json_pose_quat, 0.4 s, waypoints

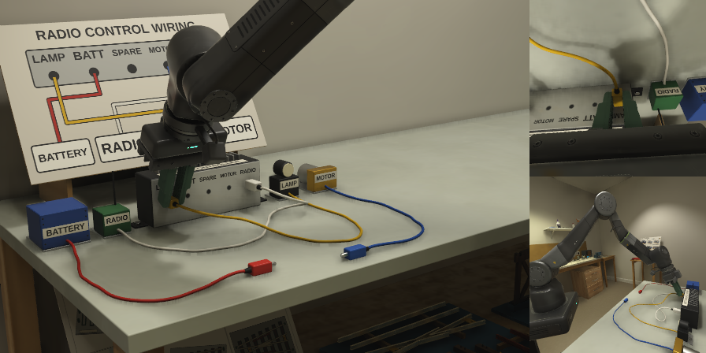R 726 -104 51, 32 -32 -89, 71 70 0, 13. Camera 390 923 355, 18 -95 -25, -98 -18 -2
{"arm": {"position": [0.726, -0.104, 0.051], "rotation": [0.215, 0.376, 0.897, -0.090], "gripper": 0.013}}

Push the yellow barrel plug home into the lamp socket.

{"arm": {"position": [0.726, -0.102, 0.052], "rotation": [0.223, 0.374, 0.895, -0.092], "gripper": 0.030}}
